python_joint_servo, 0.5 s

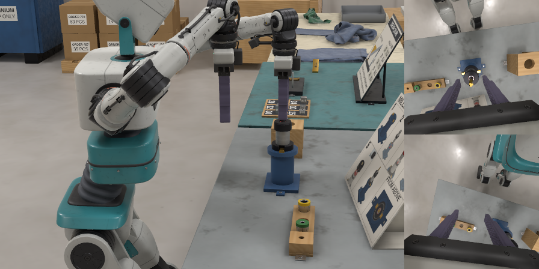R joints 140 56 -100 108 127 -111 56, 340 -269 299, 0 0 -100, 0 100 0, 76. L joints 111 -6 -86 49 -75 104 -130, 506 -46 226, 0 0 -100, 14 99 0, 65. Torso joints 332. Base. Camera 337 -1846 805, -3 94 -34, 100 2 -3
right.servo_j([2.446, 0.984, -1.749, 1.885, 2.218, -1.942, 0.980])
right.gripper.move(0.076)
left.servo_j([1.932, -0.104, -1.508, 0.863, -1.303, 1.818, -2.268])
left.gripper.move(0.065)
torso.move(0.332)
base.move(0.000, 0.000, 0.000)

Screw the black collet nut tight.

right.servo_j([2.445, 0.986, -1.749, 1.887, 2.216, -1.940, 0.979])
left.servo_j([2.075, 0.087, -1.562, 1.134, -1.125, 1.824, -1.816])
torso.move(0.333)
